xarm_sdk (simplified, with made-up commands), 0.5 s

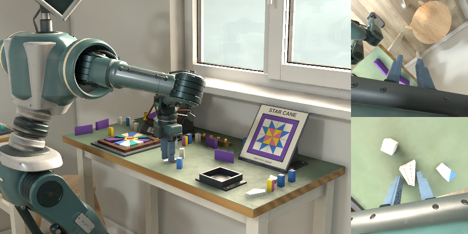R 305 -267 22, -1 -1 -100, -16 -99 1, 31. L 290 398 155, 0 -1 -100, 80 60 -1, 28. Base. Camera -763 -1481 572, 65 72 -25, 74 -68 -2
right.set_servo_cartesian([304.7, -266.6, 21.9, 179.6, 0.4, -9.4])
right.set_gripper_position(239)
left.set_servo_cartesian([289.6, 398.0, 154.6, -179.7, 0.3, 127.2])
left.set_gripper_position(215)
base.move(0.0, 0.0, 0.0)

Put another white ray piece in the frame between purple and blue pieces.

right.set_servo_cartesian([304.7, -266.6, 19.9, 179.6, 0.3, -9.4])
right.set_gripper_position(208)
left.set_servo_cartesian([289.7, 398.2, 154.4, -179.7, 0.3, 127.2])
base.move(-0.2, 0.0, 0.0)
